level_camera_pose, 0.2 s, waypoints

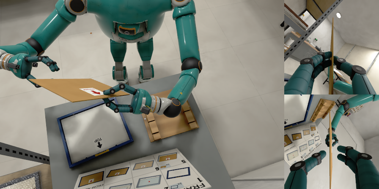R -309 598 349, 96 6 -27, 25 -58 77, 27, tips 0 -22 145, 12 22 146, -12 21 147. L -103 571 257, -94 -34 4, 25 -60 76, 0, tips 0 8 144, 12 -6 146, -12 -6 146. Camera 858, 2 91 42, 100 -2 0
R423650337596506473525442577027t500500500i500500500m500500500 L474643314406466504525440576000t500500500i500500500m500500500

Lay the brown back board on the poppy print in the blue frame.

R427651336597504474523441577018t500505500i500495500m500495500 Lt500480489i500516493m500516493
